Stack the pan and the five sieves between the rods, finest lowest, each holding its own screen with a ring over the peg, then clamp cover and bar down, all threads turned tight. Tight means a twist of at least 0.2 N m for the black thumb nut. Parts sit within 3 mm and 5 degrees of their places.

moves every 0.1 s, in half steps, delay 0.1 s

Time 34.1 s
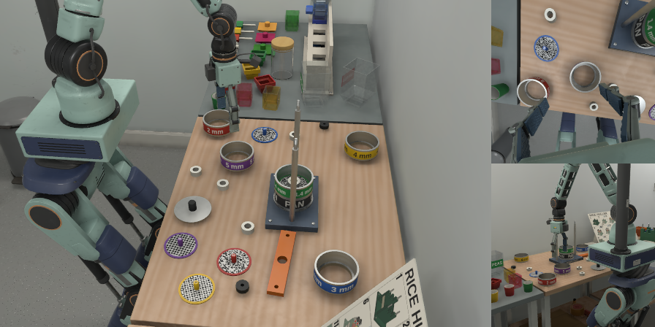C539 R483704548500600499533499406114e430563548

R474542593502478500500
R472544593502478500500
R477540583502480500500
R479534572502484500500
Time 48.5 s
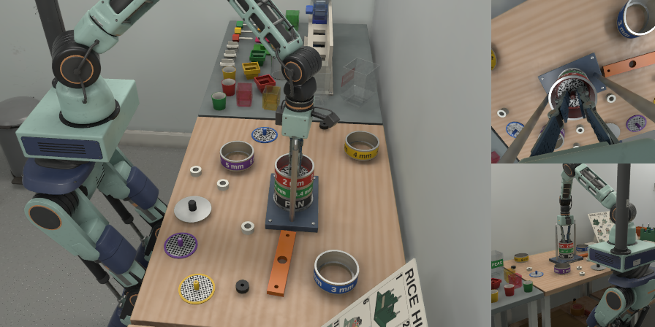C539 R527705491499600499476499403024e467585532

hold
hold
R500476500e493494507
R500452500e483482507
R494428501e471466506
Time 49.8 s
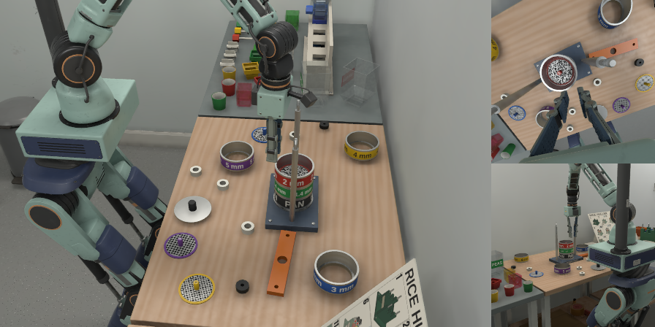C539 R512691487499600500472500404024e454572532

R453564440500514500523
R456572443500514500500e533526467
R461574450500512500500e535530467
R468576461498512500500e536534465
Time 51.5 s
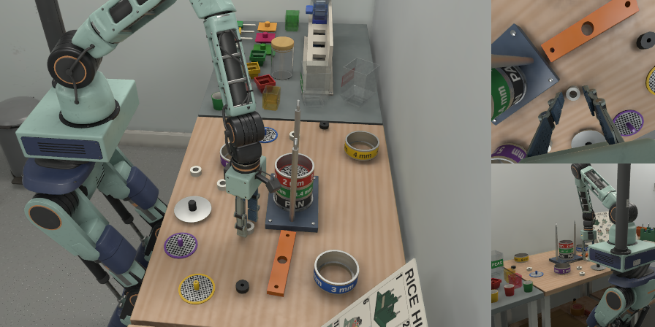C539 R497730468500600500456500410047e471589513

hold
R500500500500502500460
R500500500500502500460
R500500500500500500460
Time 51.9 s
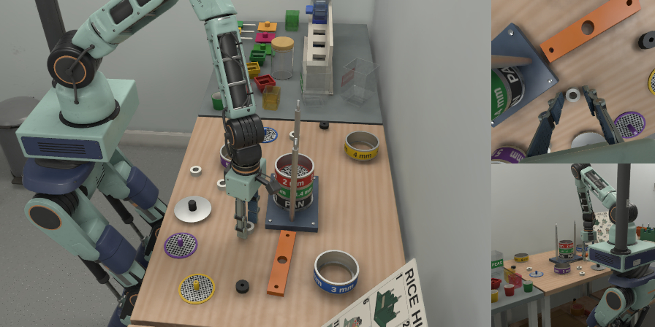C539 R497731468500600500455500411046e471589513

R500500500500500500462
hold
hold
hold
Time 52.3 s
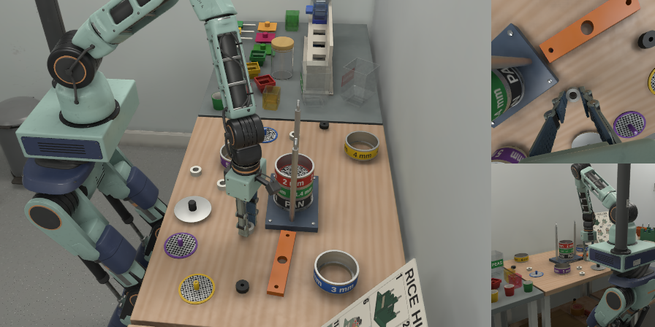C539 R497731468500600500455500411030e471589513

hold
R500474502500498500500
R502446502500496500500
R502418502500492500500
R506402503500490500500e456450536
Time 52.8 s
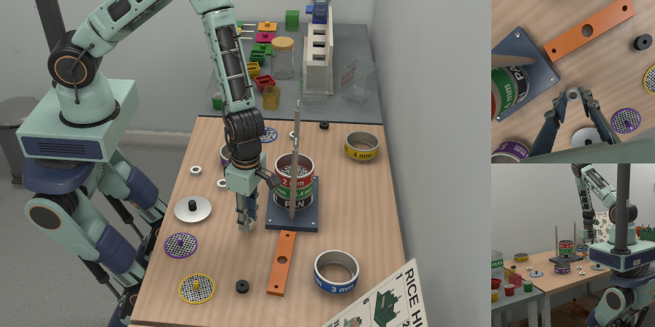C539 R497725468501600500456500410030e469585514

R518398513500490502500
R533402525500488502500
R549416538500488502500
R563432548500488500500
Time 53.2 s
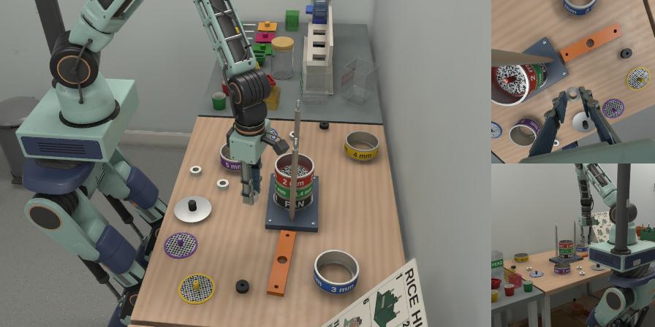C539 R501703471501600499464500407030e459575522

R576452556500488500500
R582468561500488500500
R578484559500490500500
R565498551500492500500e525528524
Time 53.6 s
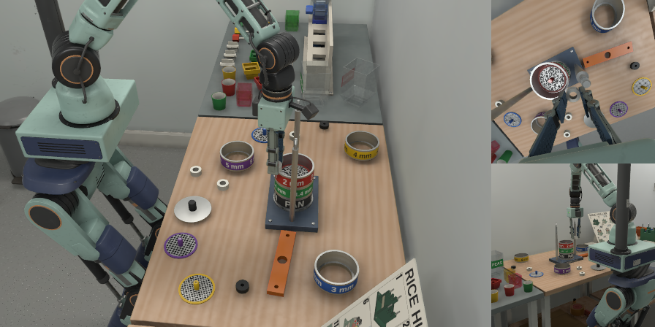C539 R517691483500600499472499404030e458575529

R543512533e524526518
R524524518
R509518505
hold
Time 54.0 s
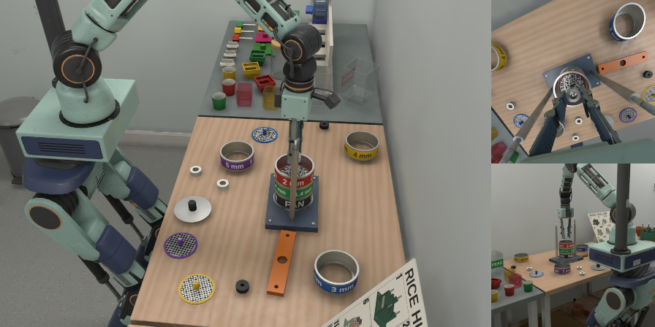C539 R527694491499600499476499403030e463580533

hold
hold
hold
R500514500
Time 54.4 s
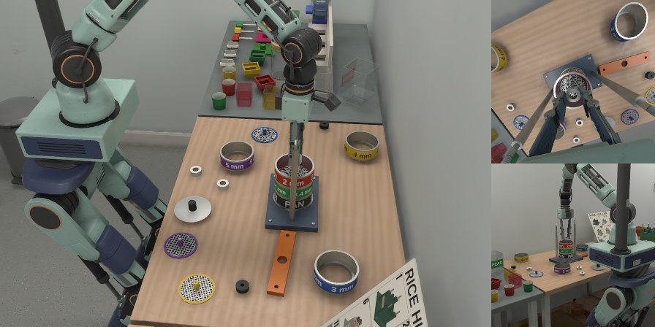C539 R527694491500600499476499403030e463581533

R500528500
R500538500
R498538500500500498500
R498532500
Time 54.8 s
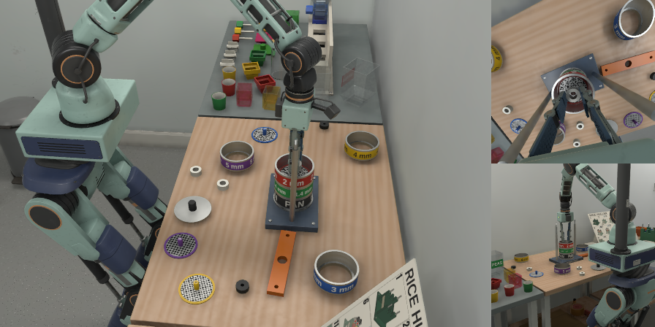C539 R527701491500600499476499403030e465583533

R500524500500500500510
R500512500500500500508
hold
R500500500
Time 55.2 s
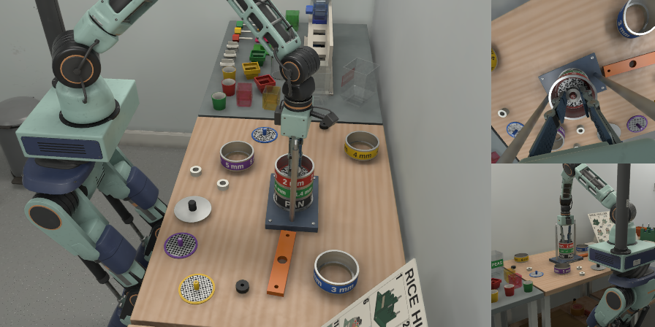C539 R527705491501600500476500403030e467585532

hold
hold
hold
hold
R500476500
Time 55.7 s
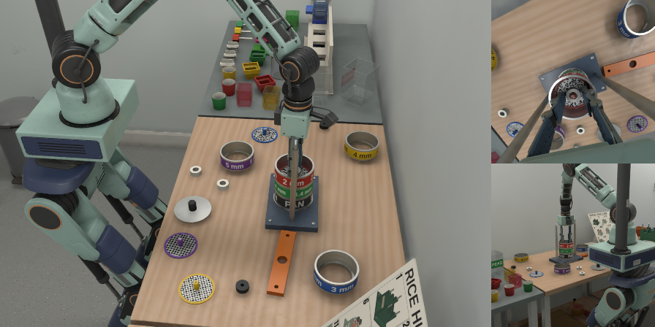C539 R527705491501600500476500403039e467585532

R500450500
R507426495
R519416485500502500500e484482498
R537438469502508500500
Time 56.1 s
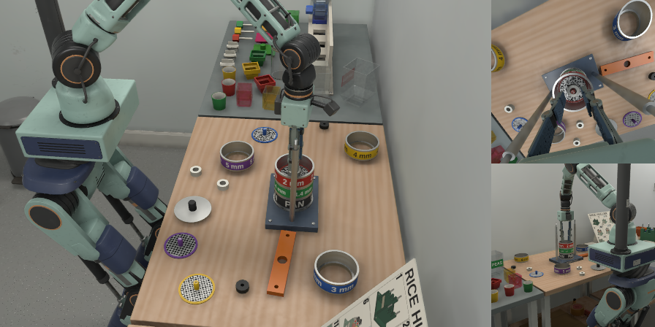C539 R528695491501600499476500403039e463580532

R556472454502512502500
R570506440500512502500
R573528434500512500540
R563540431500514500540
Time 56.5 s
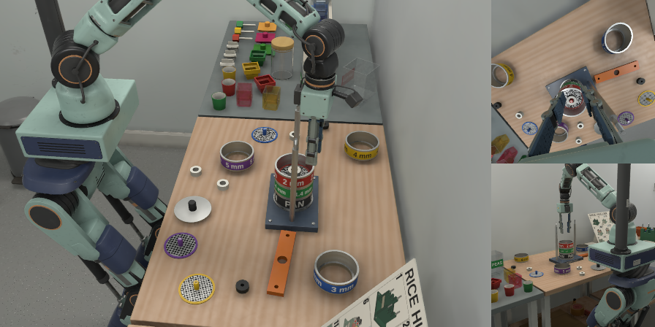C539 R539687482500600500469500405039e469587526

R552546423500512498540
R535552416500510498540
R517554414500508498540
R502558409498506498540e517556440
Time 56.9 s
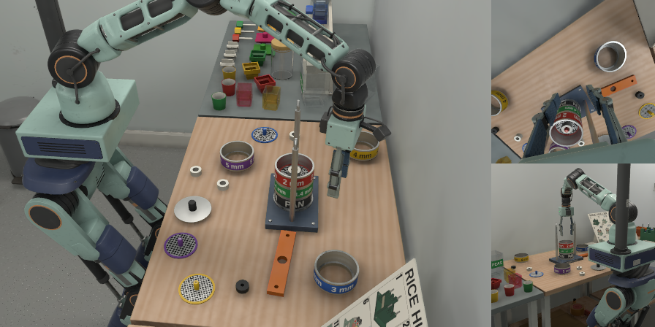C539 R550696466499600500461500408071e480603512

R491556412498504498529e511550445
R487554413e505548440
R485552413500504498500e500550435
R486550419
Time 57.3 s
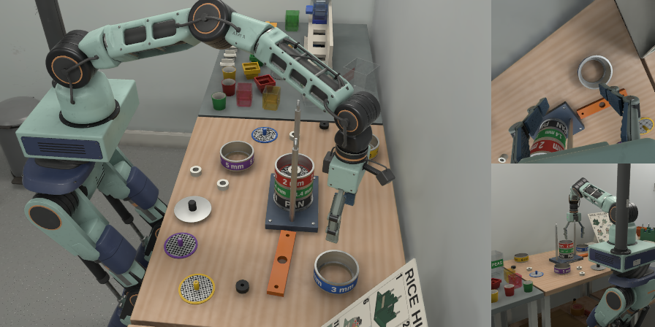C539 R549709446499600500458500409114e482616498

R490542434
R493532454498502498500
R498524475
R500512490
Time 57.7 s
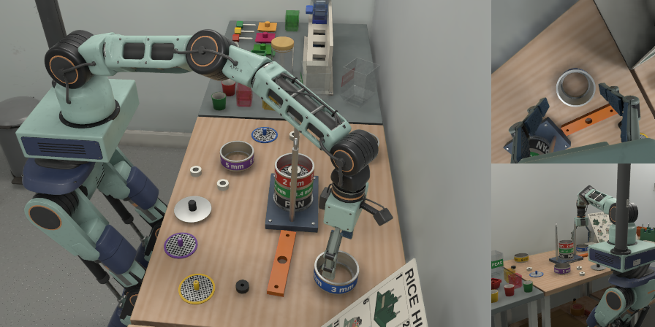C539 R547718432500600500456500410114e481626486

hold
hold
hold
R500514500
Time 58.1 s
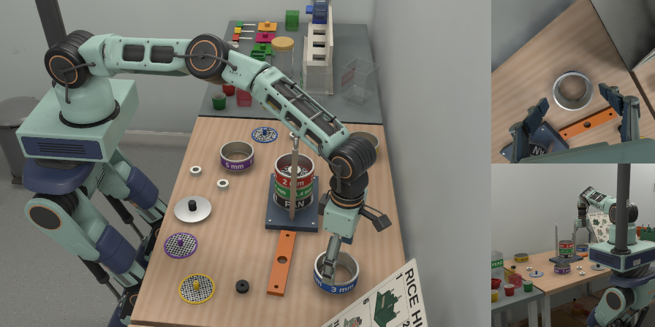C539 R547719430500600500455500410114e481627485

R500526500
R500536502500500502500
R500536502
R500530500
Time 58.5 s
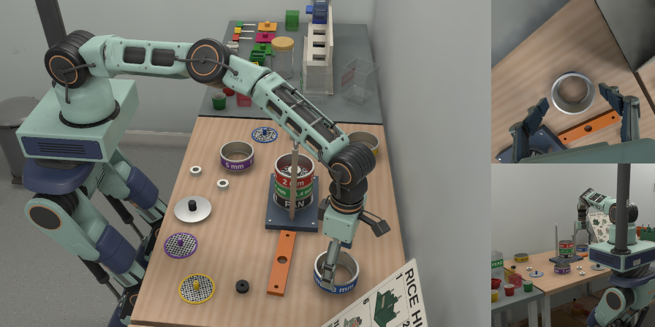C539 R547724430500600500455500410114e481630484

R500522498
R500512500
hold
hold
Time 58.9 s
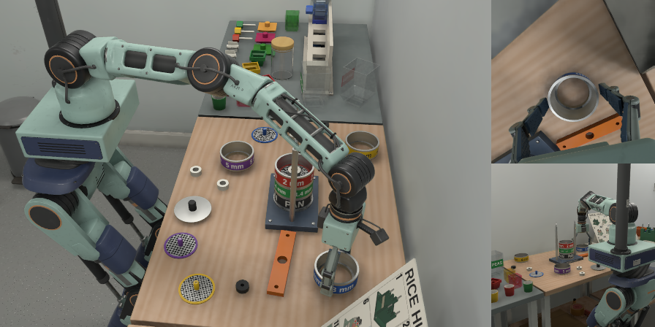C539 R547730430499600500455500410114e482634483

R500500500500500500460
R500500500500500500460
R500500500500500500460
R500500500500500500460
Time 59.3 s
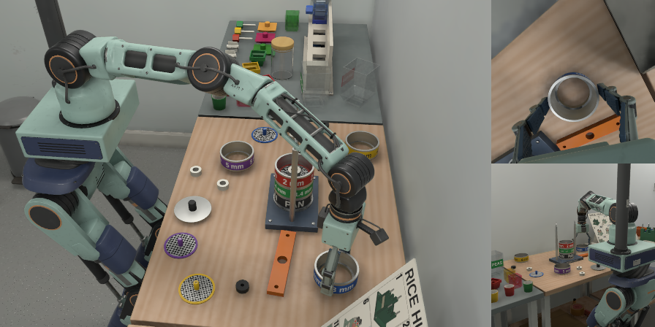C539 R547730431500600500455500410103e482634484

R500500500500500500490
R500500500500500500490
R500500500500500500490
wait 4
R502478502
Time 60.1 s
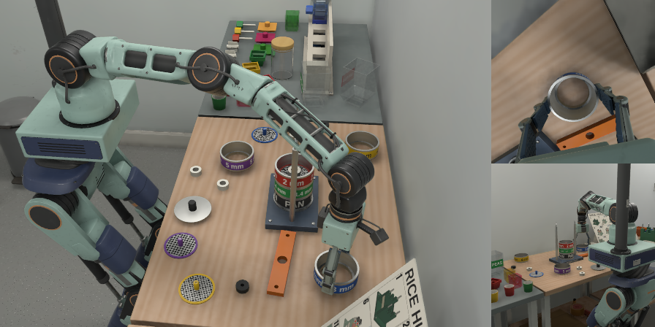C539 R547730431500600500455500410096e482634484

R503452509500504500500
R506428529500510500500
R508422552500518500500
R513426573500524500500e507438570
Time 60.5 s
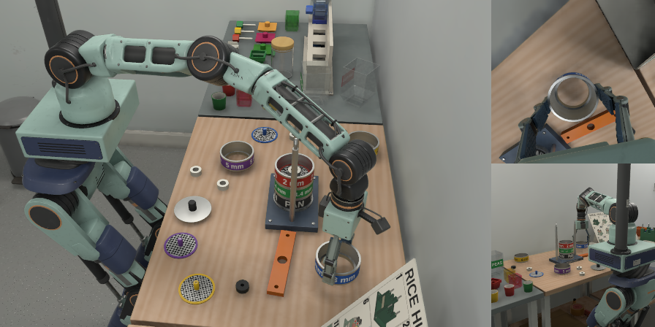C539 R547721433500600500452500412096e482626487

R515438585500528502500
R516450592500532502500
R516456592500532502500
R516456595502532500500
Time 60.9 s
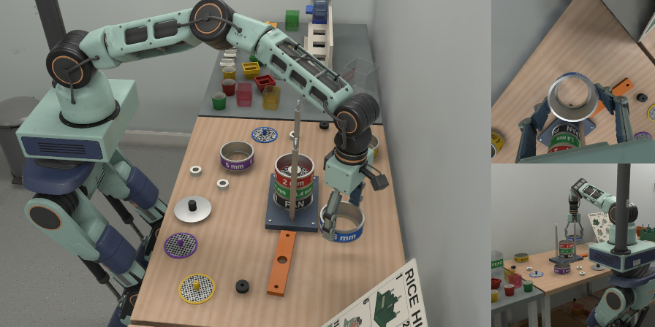C539 R550707451500600499435499424096e483614503

R516456595502532500500
R514456595500532500500
R508460594500530502500
R484462591502528500500e479460574
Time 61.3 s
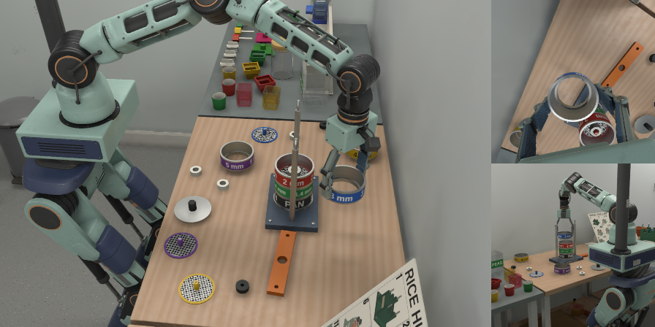C539 R554697472500600500418500443096e481606517

R456468578502524500500
R427478554500516500500
R410488533500508502500
R410496520
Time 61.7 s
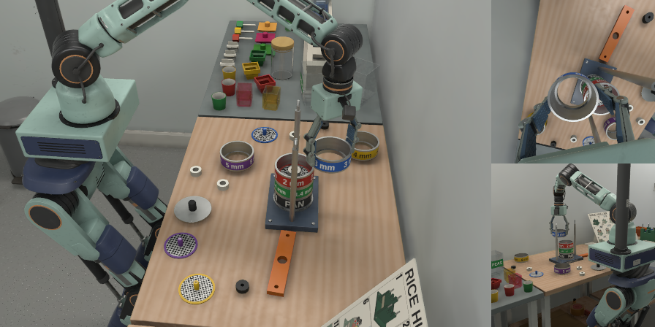C539 R545691488501600500409501458096e473594533

R421500512
R449508504500500502500
R469512501
R488508500
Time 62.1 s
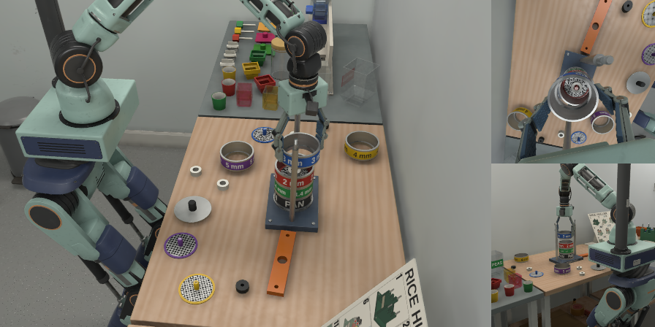C539 R528691491501600500409501460096e464583538

hold
R500500500
hold
R500502500
R502512500e508510503
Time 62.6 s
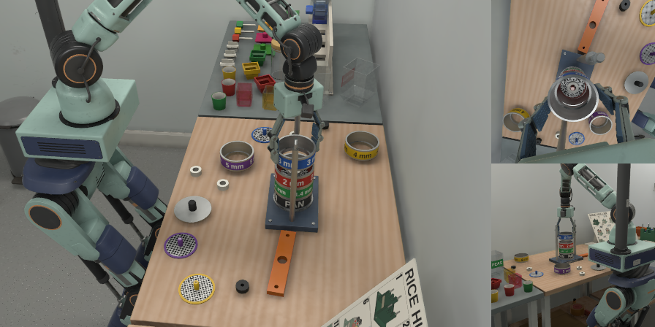C539 R527692492500600500409500459096e464583539

R502522500e512516504
R502524500
R500518500
R498512500
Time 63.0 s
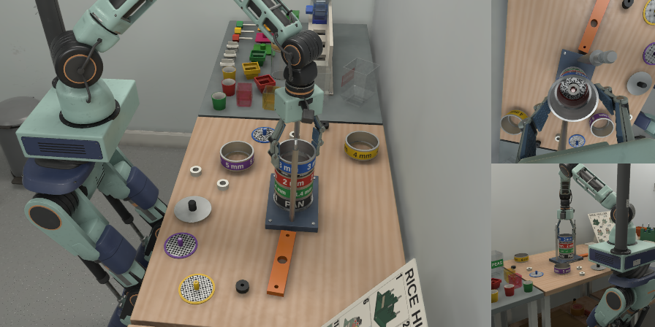C539 R527696492500600500409500459096e465586539

R500508500502500500512
hold
R500502500500500500500
hold
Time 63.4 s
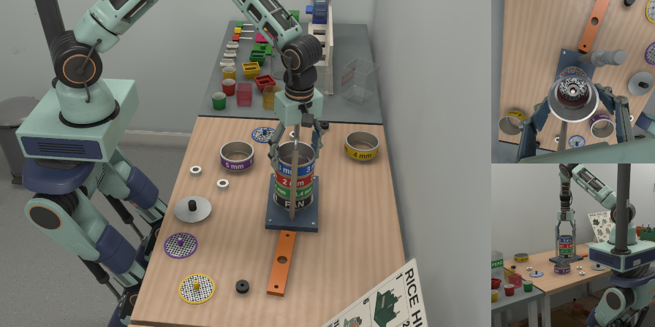C539 R527698492500600501409500459096e466586539

hold
hold
hold
hold
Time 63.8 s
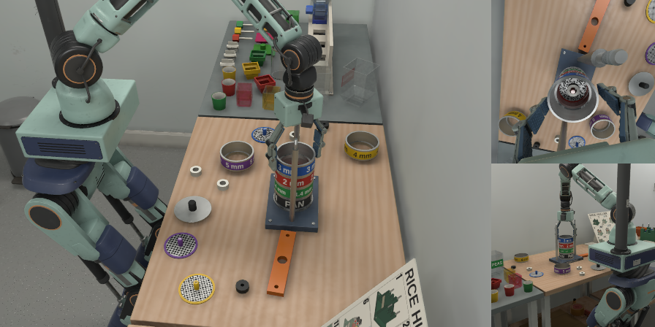C539 R527698492500600500409500459108e466586539

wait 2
R500476500
R500450500
R499424504500498500500
R500414514500494500500
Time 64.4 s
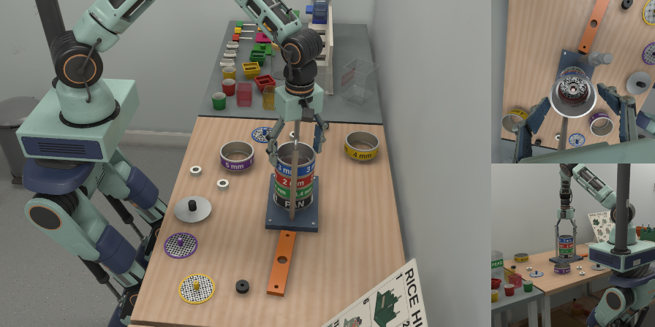C539 R527693491500600500409500459108e464584539

R494432538500486500500e463468519
R488462563500478500500
R485492585500470502500
R484512593500466502500
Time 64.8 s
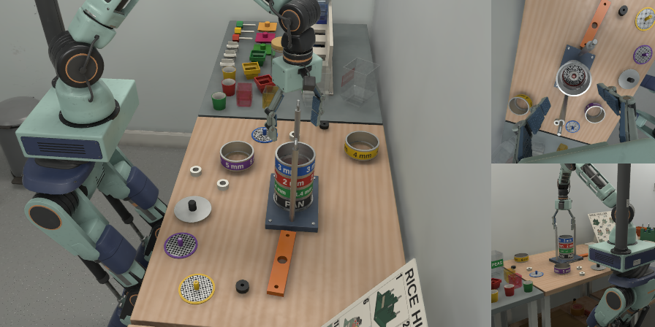C539 R526678500501600500413501450108e455576542

R485522599500464500500
R483522599500464500460
R483520597500464500460e475496533
R485522599502462500460e477500533
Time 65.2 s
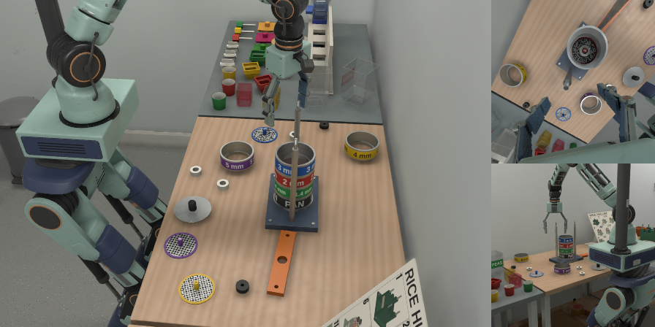C539 R522682521500600500429500429108e448573549

R485522597500464500460
R483522597500464500460
R484526593500464500460
R485534587502464500462
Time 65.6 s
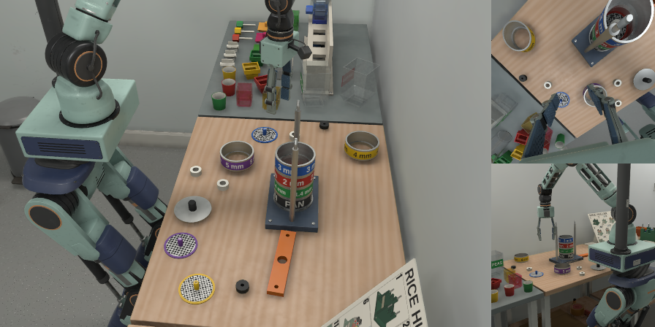C539 R519687542500600499452500412068e443573556

R484552576502464500500
R482568566500464500500
R482584552500466500500e518532529
R484590540502468500500e524538526
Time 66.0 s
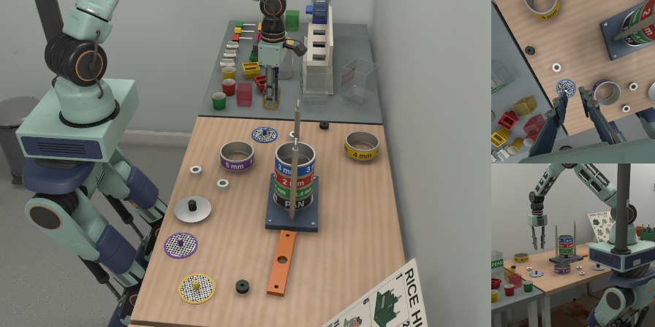C539 R515698559500600499478499402030e443577561

R485588532502470500500
R488574528502474498500
R491556521500482498500
R492538511500490500500
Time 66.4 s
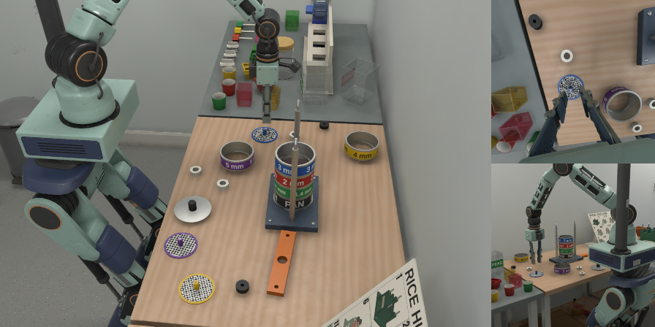C539 R511717567500600500501500400030e449585566

R497518504
R500504500502498500500
hold
hold
